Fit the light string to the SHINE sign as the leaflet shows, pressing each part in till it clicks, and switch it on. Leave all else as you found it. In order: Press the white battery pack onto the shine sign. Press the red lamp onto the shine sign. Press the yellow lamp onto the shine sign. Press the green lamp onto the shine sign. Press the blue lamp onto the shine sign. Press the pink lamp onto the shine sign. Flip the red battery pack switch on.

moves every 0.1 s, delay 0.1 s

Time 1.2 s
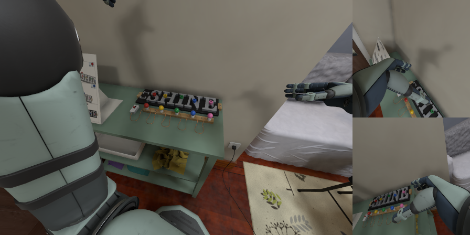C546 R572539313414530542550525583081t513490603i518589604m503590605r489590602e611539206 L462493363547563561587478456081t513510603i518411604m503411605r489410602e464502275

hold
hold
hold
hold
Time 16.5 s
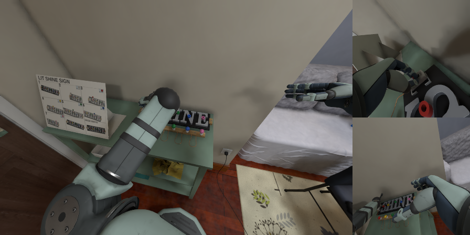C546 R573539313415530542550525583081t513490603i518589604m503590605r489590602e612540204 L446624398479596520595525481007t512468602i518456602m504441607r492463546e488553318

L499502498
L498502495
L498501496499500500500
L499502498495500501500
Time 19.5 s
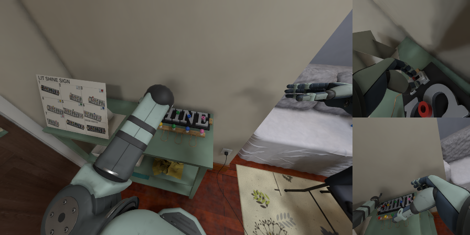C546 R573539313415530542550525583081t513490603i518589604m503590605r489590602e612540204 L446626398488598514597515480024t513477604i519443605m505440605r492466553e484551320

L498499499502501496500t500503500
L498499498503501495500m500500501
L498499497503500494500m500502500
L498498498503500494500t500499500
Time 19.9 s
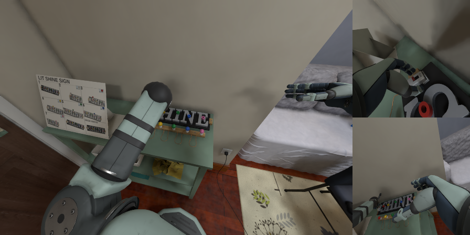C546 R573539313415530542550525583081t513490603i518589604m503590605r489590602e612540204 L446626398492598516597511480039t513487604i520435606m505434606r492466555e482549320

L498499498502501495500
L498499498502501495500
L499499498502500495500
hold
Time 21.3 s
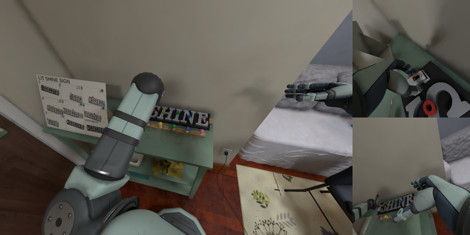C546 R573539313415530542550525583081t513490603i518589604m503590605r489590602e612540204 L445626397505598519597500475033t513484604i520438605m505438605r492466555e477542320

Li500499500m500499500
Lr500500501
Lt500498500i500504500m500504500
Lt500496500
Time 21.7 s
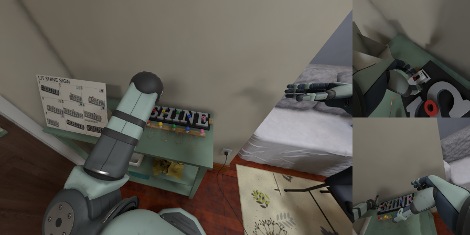C546 R573539313415530542550525583081t513490603i518589604m503590605r489590602e612540204 L445626397505598519596500474032t513483604i520439605m505438605r492466555e476541320

hold
Lt500496500i499500500m500499500
Lt500497500i500499500
Lt500497500
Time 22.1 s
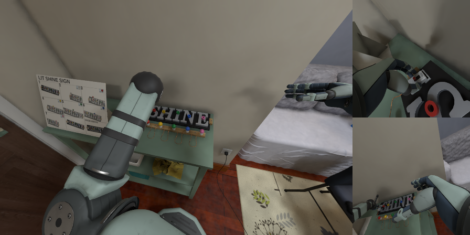C546 R573539313415530542550525583081t513490603i518589604m503590605r489590602e612540204 L445626397505598519597500474025t513478604i520442605m505441605r492466555e477541320

Lt500496499i500504499m500503499
Lt501485495i499510497m500509497r500500498
Lt502479492i498513496m499513495
Lt502481493i499510497m499511496r500500497
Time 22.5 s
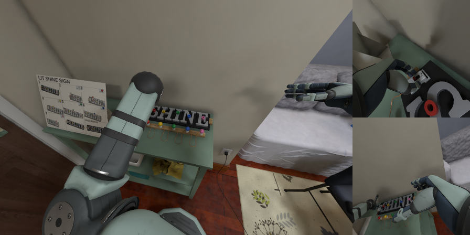C546 R573539313415530542550525583081t513490603i518589604m503590605r489590602e612540204 L445626397505598519597500474017t513473603i520445604m506442605r492466554e476541320

L500500498i499508498
L500498498t502483494m500510497r500500498
L500495499t502482493i499509497r500500498
L500492499t502481492i499510497m500511496r500500498
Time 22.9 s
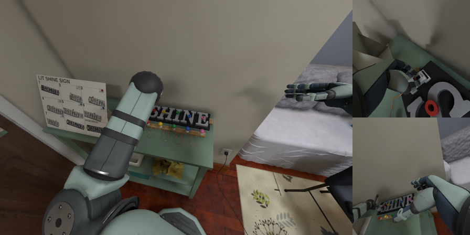C546 R573539313415530542550525583081t513490603i518589604m503590605r489590602e612540204 L445625397505598519597500474015t513472603i519446604m505443605r492466551e477541319

L500491499t502480492r500500498
L499493499t502479491i499510497m499512496r500499498
hold
L499500499t503477489i499510496m499512495r500499499
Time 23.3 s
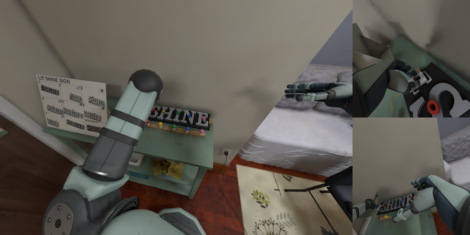C546 R573539313415530542550525583081t513490603i518589604m503590605r489590602e612540204 L445623397505598519596500474015t513473603i520447604m505444605r492465549e476539319

L499501499
L499502499t504475488i498511496m500513494r500499499
Lt504474487
hold
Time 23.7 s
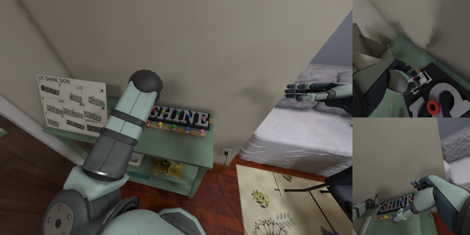C546 R573539313415530542550525583081t513490603i518589604m503590605r489590602e612540204 L445624397505598519597500474014t512473603i519448604m506444604r492464548e476540319

hold
L499499499502500500500
L499499499503500500500
L499499499506499500500
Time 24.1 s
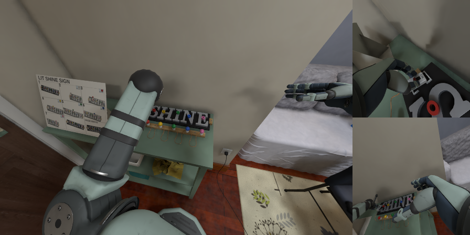C546 R573539313415530542550525583081t513490603i518589604m503590605r489590602e612540204 L445623397505598521597500474014t511473603i519448604m506444604r492464548e476540319

L498499499508498499500
L498498499510498499500
L498498499511498499500
L498499499510498499500
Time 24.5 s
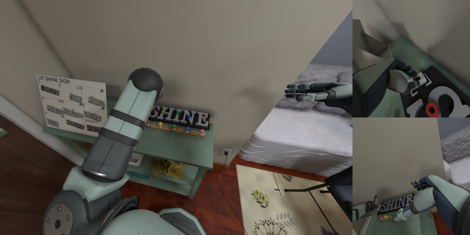C546 R573539313415530542550525583081t513490603i518589604m503590605r489590602e612540204 L444623397506595532597502476014t511473603i519448604m506444604r492464548e477538318

L498499499508498499500
L499499500505498499500
L499500500503499500500
L499501499502500500500
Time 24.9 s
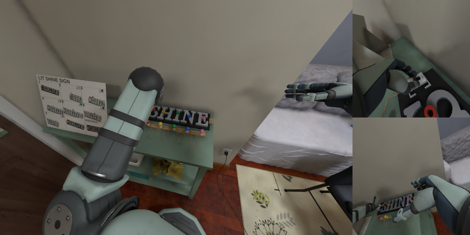C546 R573539313415530542550525583081t513490603i518589604m503590605r489590602e612540204 L444623398506591542598503479014t511473603i519448604m506444604r492464548e477537317

hold
L499501499
hold
hold
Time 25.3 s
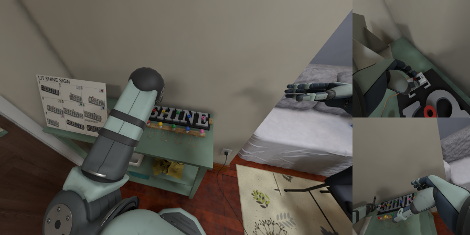C546 R573539313415530542550525583081t513490603i518589604m503590605r489590602e612540204 L444624398506590543598503479014t511473603i519448604m506444604r492464548e477538317

hold
L499500499
L499501499502499499500
L499501499503499498500
L499501499503500498500
L499501499503500498500
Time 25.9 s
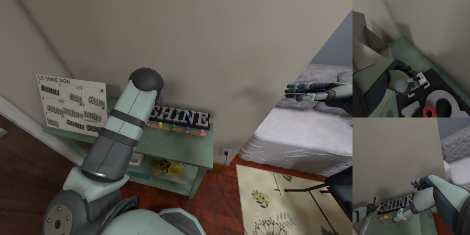C546 R573539313415530542550525583081t513490603i518589604m503590605r489590602e612540204 L444624398507589545598503480014t511473603i519448604m506444604r492464548e477538317

L499501499503499498500
L499502499
L499503499501500499500
L499503498
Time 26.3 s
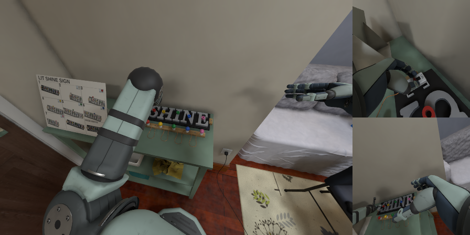C546 R573539313415530542550525583081t513490603i518589604m503590605r489590602e612540204 L444625398508587548598501481014t511473603i519448604m506444604r492464548e476538318

L498502495
L498502495498500501500
L499503498495500501500
L501503499494499501500
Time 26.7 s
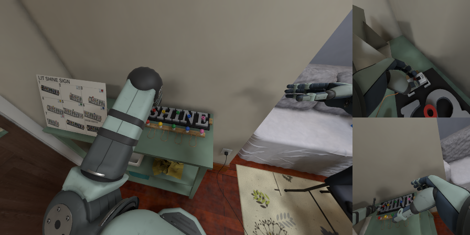C546 R573539313415530542550525583081t513490603i518589604m503590605r489590602e612540204 L444625397508588547598501480014t512473603i519448604m506444604r492464548e476538318

L503502498
L503503499498500497500
L500504500497500490500
L497504501497500488500
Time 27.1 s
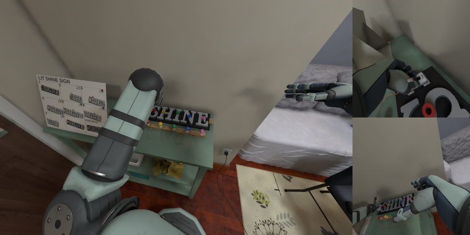C546 R573539313415530542550525583081t513490603i518589604m503590605r489590602e612540204 L445626397508590544598500481014t511473603i519448604m506444604r492464548e476538318

L496504500
L497505500
L499507500
L499509500
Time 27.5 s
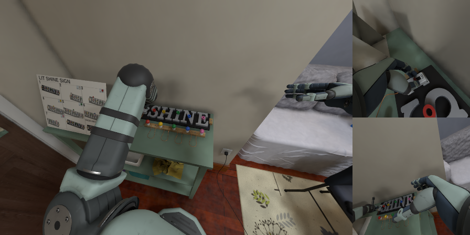C546 R573539313415530542550525583081t513490603i518589604m503590605r489590602e612540205 L444627398518589542598489481014t512473603i519448604m506444604r492464548e470536320

L499512500
L499514500
L499515500
L499518500
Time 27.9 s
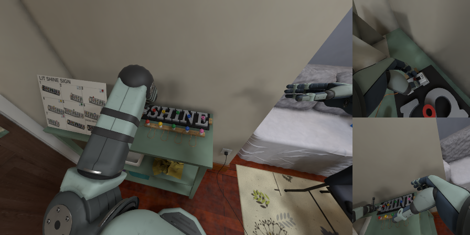C546 R573539313414530542550525583081t513490603i518589604m503590605r489590602e612540206 L444627399518589543598490481014t512473603i519448604m506444604r492464548e470537321

L499520500
L499502501499500500500
L499502501498500500500
hold
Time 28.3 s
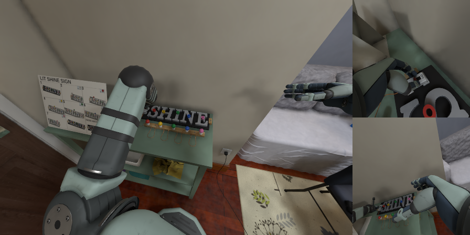C546 R573539314414530542550525583081t513490603i518589604m503590605r489590602e612540207 L444627399518589543598490481014t512473603i519448604m506444604r492464548e470537321

hold
hold
hold
L499500500
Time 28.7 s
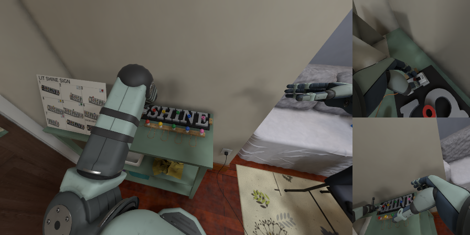C546 R573539313415530542550525583081t513490603i518589604m503590605r489590602e612540205 L444627398518589542598490481014t511474603i519449604m506445604r492464548e470536320

hold
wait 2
L499499499
hold
hold
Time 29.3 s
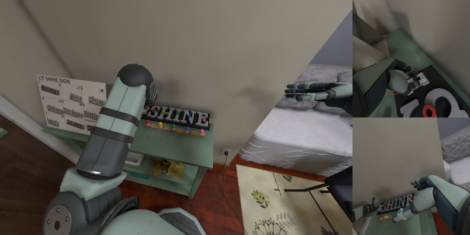C546 R573539313415530542550525583081t513490603i518589604m503590605r489590602e612540204 L444627398518589542598490481014t512474603i519449604m506445604r492464548e470536319

hold
Lr500500499
L499500499t504480492i500506498m499508497r500500501
L500501499499500499500t502497499i501496501m499499500r500501504
Lt501510501i501488501m499492501r500502506
Lt501513502i501487502m500491502r500501505
Lt500515502i500489501m500492501r500501504
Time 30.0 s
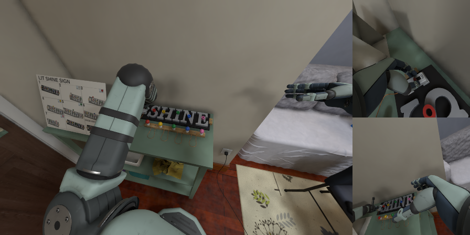C546 R573539313415530542550525583081t513490603i518589604m503590605r489590602e612540205 L444627398518589541598489481023t513477603i520442605m505440604r492466552e470536319

Lt500508501i500496501m500497501
Lt500502500
Lt500499500i500501500
Lm500498500
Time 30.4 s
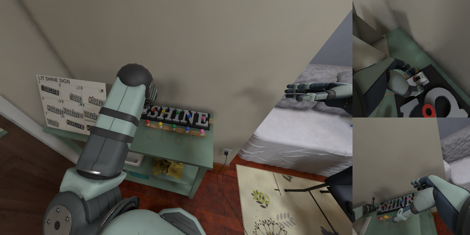C546 R573539313415530542550525583081t513490603i518589604m503590605r489590602e612540204 L444627398518589541598489481038t513487605i520436606m505437605r492466555e470536319

L499499500t500499500
L499489500m500497500
L499477499500501500500
L501467495499503502500m500500501
L503465490497507503500t500499500m500501500
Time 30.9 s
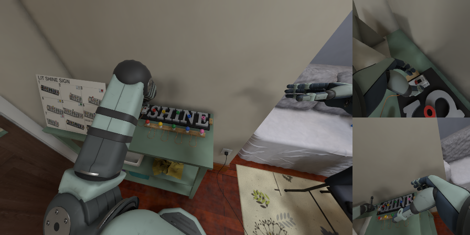C546 R573539313415530542550525583081t513490603i518589604m503590605r489590602e612540204 L444619397518590540597490480039t513486605i520436606m505434605r492466555e470531316

L505475485496511505500m500502500
L506490481494514506500
L507499479493516507500
L508501480493516507500
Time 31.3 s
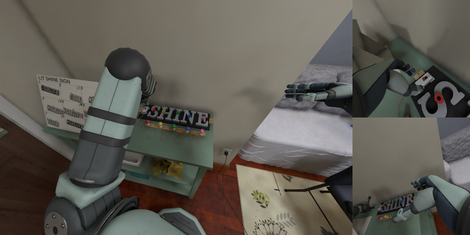C546 R573539313415530542550525583081t513490603i518589604m503590605r489590602e612540205 L446613391517593531594494465037t513485605i520436606m505436605r492466555e471525311

L507502479494516507500
L508501479494516507500
L507501478493516507500
L508502478493517507500i500501500
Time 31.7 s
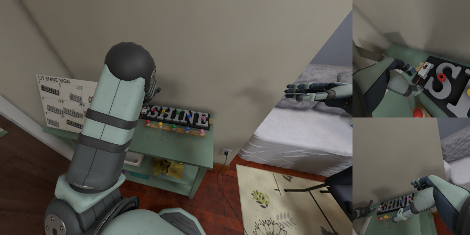C546 R573539313415530542550525583081t513490603i518589604m503590605r489590602e612540204 L450614381512598517582500442037t513485605i520436606m505436605r492466555e476521305

L508502479493516506500
L508502479493516506500
L507502479493516507500
L507502480494515506500
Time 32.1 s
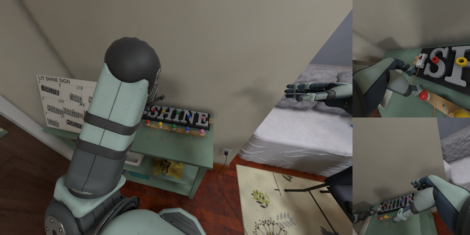C546 R573539313415530542550525583081t513490603i518589604m503590605r489590602e612540204 L454615372505600506566501425036t513485605i520437606m505436605r492466555e479518300

L506501484495512505500e510499491
L503501489497508503500
L501500494498504502500
L500500497499502501500
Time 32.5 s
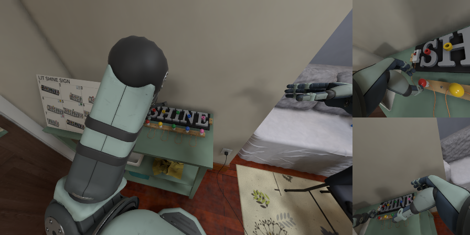C546 R573539313415530542550525583081t513490603i518589604m503590605r489590602e612540205 L455616367500600500556500417036t513485605i520437606m505436605r492466555e482518297

hold
hold
hold
L499506498
L500514497t500498500i500501500m500502500
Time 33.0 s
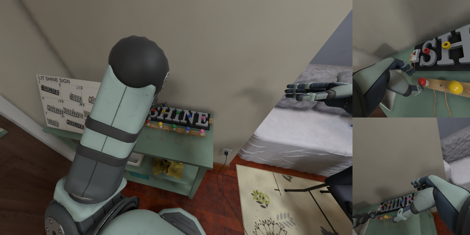C546 R573539313415530542550525583081t513490603i518589604m503590605r489590602e612540205 L456616367500600500555500416036t513485605i520437606m505436605r492466555e482518297

L500520496t500495499i500503499
L499520497t500498500i500502500
L499518497
L499514498t500493499i500503500m500504499
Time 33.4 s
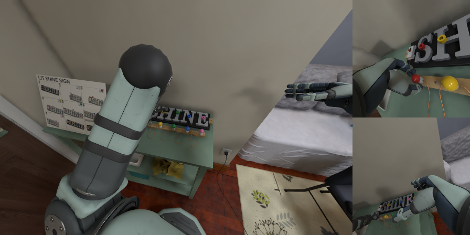C546 R573539313415530542550525583081t513490603i518589604m503590605r489590602e612539204 L456624366500600500555500416032t513483605i520439605m505438605r492466555e484522301

L499508498t501488497i500506499m500506498r500500498
Lt501487497i499507499m500507498
L499500499t499504501i500499500m500499501r500500501
Lt499507502i500499501
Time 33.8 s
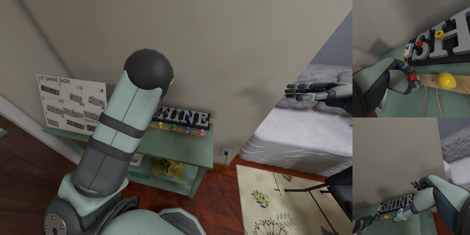C546 R573539313415530542550525583081t513490603i518589604m503590605r489590602e612539205 L456627365500600500555500416016t514473602i519445605m505443604r492466554e484523302

Li501502501
hold
Li500506500
Li500507500
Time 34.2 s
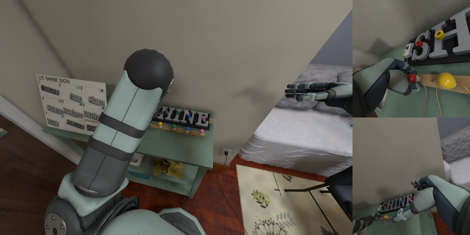C546 R573539313415530542550525583081t513490603i518589604m503590605r489590602e612540205 L456627365500600500555500416024t513480604i520446606m505440605r492466556e484523302

Li500506500
Li500507500
Li500507499
Lt500496499i499503498m500502499
